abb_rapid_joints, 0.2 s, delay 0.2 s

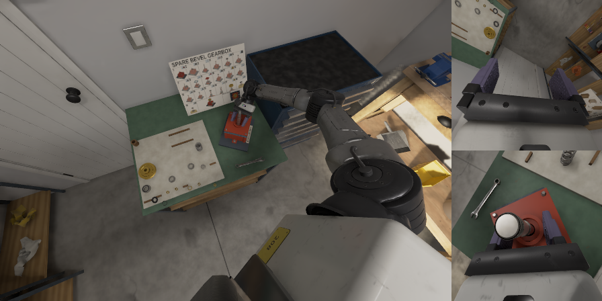R joints 38 56 -56 67 -62 82 -112, 464 -398 947, -19 73 -66, 97 26 0, 54. L joints -23 135 28 92 130 -87 21, 486 395 1433, 0 0 -100, 0 100 0, 94. Torso joints 583. Base. Head -45 68. Camera 200 -40 1627, 26 -26 -93, -71 -71 0
T_ROB_R: MoveAbsJ [37.9,55.6,-56.1,66.8,-62.2,82.3,-111.6], vmax, fine, tool0;
T_ROB_R: g_MoveTo 53.9;
T_ROB_L: MoveAbsJ [-23.1,134.9,28.3,91.7,130.5,-86.8,20.9], vmax, fine, tool0;
T_ROB_L: g_MoveTo 94.0;
Set_torso [583.3];
Set_base [0.0,0.0,0.0];
Set_head [-44.9,68.0];

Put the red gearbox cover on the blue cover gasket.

T_ROB_R: MoveAbsJ [37.8,54.8,-56.2,65.3,-62.5,82.4,-112.7], vmax, fine, tool0;
T_ROB_R: g_MoveTo 45.9;
T_ROB_L: MoveAbsJ [-23.2,135.0,28.4,91.7,130.5,-86.7,20.9], vmax, fine, tool0;
Set_base [0.0,-0.1,0.0];
